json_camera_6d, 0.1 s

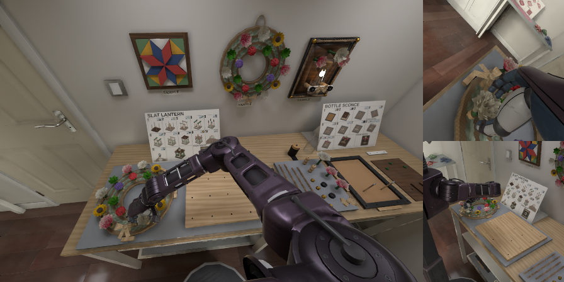R -273 304 570, 0 72 70, -98 13 -14, 45, tips 12 11 105, 20 68 105, 5 68 105, -8 35 48, -18 35 44. Base. Head -26 44. Camera 710, 0 -72 -70
{"arm": {"position": [-0.273, 0.304, 0.570], "rotation": [0.188, 0.686, -0.703, -0.982, 0.129, -0.137], "gripper": 0.045, "thumb": [0.012, 0.011, 0.105], "index": [0.020, 0.068, 0.105], "middle": [0.005, 0.068, 0.105], "ring": [-0.008, 0.035, 0.048], "little": [-0.018, 0.035, 0.044]}, "base": [0.000, 0.000, 0.000], "head": [-0.452, 0.768]}

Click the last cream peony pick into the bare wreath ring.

{"arm": {"position": [-0.273, 0.311, 0.576], "rotation": [0.189, 0.686, -0.702, -0.982, 0.129, -0.137], "gripper": 0.030, "thumb": [0.014, 0.040, 0.098], "index": [0.019, 0.054, 0.103], "middle": [0.005, 0.055, 0.102], "ring": [-0.008, 0.036, 0.047], "little": [-0.018, 0.035, 0.044]}, "base": [0.000, 0.000, 0.000], "head": [-0.451, 0.768]}
